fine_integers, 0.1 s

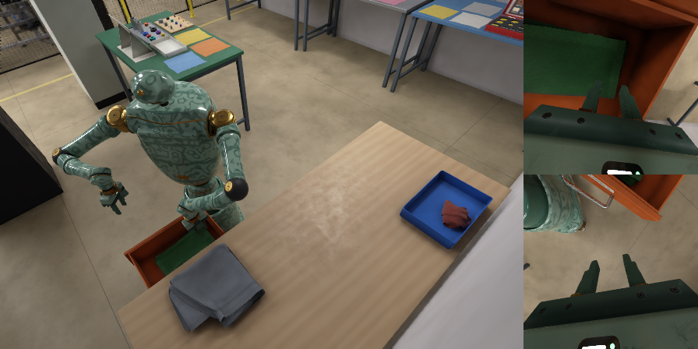R 367 -226 910, 5 -1 -100, 100 2 5, 43. L 344 118 748, -8 7 -99, -74 67 10, 33. Base. Camera 1016 603 1975, -64 -15 -75, -15 99 -6
36722,-22557,91048,21670,22087,440,4270,34378,11827,74775,12570,-28291,-1447,3277,0,0,0

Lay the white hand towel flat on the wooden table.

36733,-22558,91052,21668,22087,442,4270,34332,11766,75130,12648,-28287,-1430,3277,-8,-8,-4
